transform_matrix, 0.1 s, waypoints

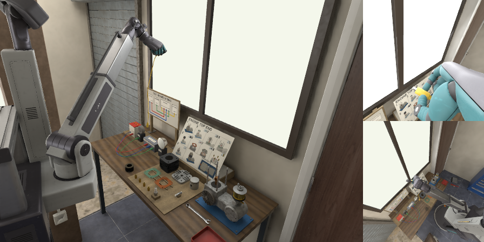R 630 316 1520, 39 28 -88, 59 -81 1, 0, tips 18 36 103, 19 60 104, 7 32 70, -8 28 64, -17 31 57. Base. Camera 24 -990 1729, 47 79 -40, 87 -50 4
matrix: 0.707 0.592 0.387 0.630 0.523 -0.806 0.278 0.316 0.477 0.006 -0.879 1.520; gripper: 0.000; thumb: 0.018 0.036 0.103; index: 0.019 0.060 0.104; middle: 0.007 0.032 0.070; ring: -0.008 0.028 0.064; little: -0.017 0.031 0.057
base: 0.000 0.000 0.000

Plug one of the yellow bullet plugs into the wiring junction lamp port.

matrix: 0.706 0.596 0.382 0.631 0.523 -0.803 0.286 0.316 0.477 -0.002 -0.879 1.520; gripper: 0.001; thumb: 0.019 0.040 0.101; index: 0.021 0.052 0.100; ring: -0.008 0.029 0.064; little: -0.016 0.031 0.057
base: -0.006 0.040 0.000
